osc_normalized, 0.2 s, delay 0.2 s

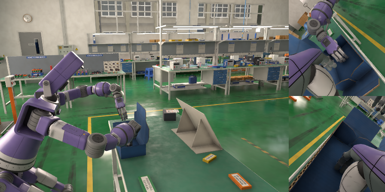R 547 -43 17, 1 0 -100, -3 100 0, 58, tips 15 10 124, 21 83 125, 4 83 125, -13 83 122. L 542 189 168, 18 1 -98, -3 100 0, 96, tips 19 9 124, 21 -104 125, 4 -106 125, -12 -104 122. Base. Camera 332 -1288 691, 25 94 -24, 97 -26 -2

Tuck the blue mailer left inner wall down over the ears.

[0.000, 0.000, 0.000, 0.000, 0.000, 0.000, -0.18, 0.000, 0.000, 0.000, -0.007, 0.004, 0.005, 0.006, 0.003, 0.004, 0.000, 0.000, 0.000, 0.005, 0.056, -0.022, -0.086, -0.002, -0.023, -0.84, -0.006, -0.057, 0.006, 0.000, 0.061, 0.004, 0.000, 0.053, 0.000, 0.000, 0.060, 0.001, 0.000, 0.000, 0.000]
